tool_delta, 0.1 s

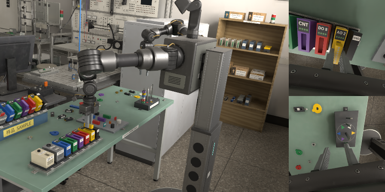R 45 518 2114, 0 100 0, 96 0 -28, 39. L -237 653 1422, 0 100 0, 46 0 89, 16. Base. Camera 761, 3 31 95, 100 -9 0

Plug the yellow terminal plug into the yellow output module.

R500500500 L500500512500499500493 B500500500
